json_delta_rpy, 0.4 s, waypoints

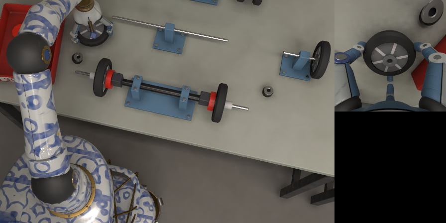R 597 67 27, 0 4 -100, 4 100 4, 111, tips 0 -65 147, 54 32 146, -54 31 146. Base. Camera -40 -314 1293, 30 6 -95, 19 -98 0

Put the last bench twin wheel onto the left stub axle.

{"arm": {"position": {"x": -13.1, "y": 1.6, "z": 35.9}, "rotation": {"roll": -6.9, "pitch": 0.2, "yaw": 0.0}, "grip": 0.68, "thumb": {"thumb_x": 0.0, "thumb_y": 53.6, "thumb_z": -11.0}, "index": {"index_x": -64.4, "index_y": -37.4, "index_z": -29.2}, "middle": {"middle_x": 64.2, "middle_y": -36.8, "middle_z": -29.8}}}
